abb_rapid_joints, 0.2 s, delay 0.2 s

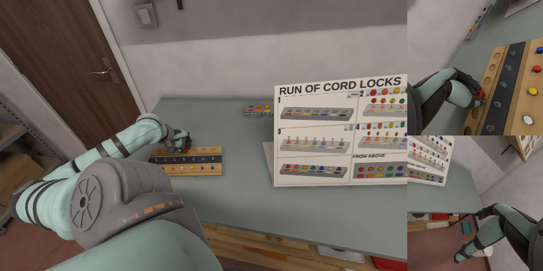R joints 107 83 -68 132 -128 100 -135, 428 -186 278, 0 0 -100, 100 0 0, 81, tips 13 -10 103, 18 89 104, 3 90 105. L joints -49 40 47 130 74 -69 38, 199 544 25, 0 0 -100, -88 -47 0, 14, tips 12 -26 105, 20 -53 106, 5 -52 105. Torso joints 225. Base. Head 62 39. Camera 107 77 514, 26 68 -68, 88 -46 -13
T_ROB_R: MoveAbsJ [107.1,82.6,-68.0,132.3,-127.9,100.3,-134.5], vmax, fine, tool0;
T_ROB_R: g_MoveTo 80.6;
T_ROB_R: Set_thumb [12.6,-10.4,103.3];
T_ROB_R: Set_index [17.8,89.0,104.3];
T_ROB_R: Set_middle [3.4,89.6,105.3];
T_ROB_L: MoveAbsJ [-49.0,40.4,46.9,130.5,73.8,-69.1,38.1], vmax, fine, tool0;
T_ROB_L: g_MoveTo 13.8;
T_ROB_L: Set_thumb [12.3,-26.2,104.9];
T_ROB_L: Set_index [19.5,-53.2,105.7];
T_ROB_L: Set_middle [5.1,-52.0,105.3];
Set_torso [225.1];
Set_base [0.0,0.0,0.0];
Set_head [62.5,39.4];

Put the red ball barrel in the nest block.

T_ROB_R: MoveAbsJ [107.1,82.5,-68.0,132.3,-127.9,100.3,-134.5], vmax, fine, tool0;
T_ROB_R: Set_thumb [12.6,-10.3,103.3];
T_ROB_L: MoveAbsJ [-49.8,45.7,50.8,130.6,78.6,-70.7,40.3], vmax, fine, tool0;
T_ROB_L: g_MoveTo 8.6;
T_ROB_L: Set_thumb [13.3,-29.2,103.9];
T_ROB_L: Set_index [19.6,-51.1,104.7];
T_ROB_L: Set_middle [5.1,-49.6,104.4];
Set_head [62.4,39.4];
